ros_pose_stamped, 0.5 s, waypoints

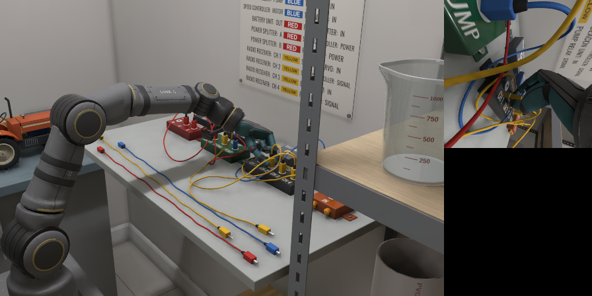R 584 -106 37, -9 -70 -71, 98 -18 6, 2, tips 10 30 103, 13 52 105, 5 37 53. Base. Camera -134 -864 511, 56 73 -39, 80 -61 0
pose: {position: {x: 0.5841, y: -0.1060, z: 0.0374}, orientation: {x: 0.716, y: 0.585, z: -0.274, w: 0.263}}
gripper: {position: 0.0016}
thumb: {thumb_x: 0.0101, thumb_y: 0.0302, thumb_z: 0.1034}
index: {index_x: 0.0129, index_y: 0.0515, index_z: 0.1053}
middle: {middle_x: 0.0051, middle_y: 0.0374, middle_z: 0.0528}
base: {forward: 0.0000, left: 0.0000, turn_left: 0.000}

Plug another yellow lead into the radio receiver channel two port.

pose: {position: {x: 0.5843, y: -0.1023, z: 0.0498}, orientation: {x: 0.716, y: 0.585, z: -0.275, w: 0.263}}
gripper: {position: 0.0055}
thumb: {thumb_x: 0.0112, thumb_y: 0.0279, thumb_z: 0.1033}
index: {index_x: 0.0130, index_y: 0.0546, index_z: 0.1053}
middle: {middle_x: 0.0050, middle_y: 0.0374, middle_z: 0.0528}
base: {forward: 0.0000, left: -0.0001, turn_left: -0.001}
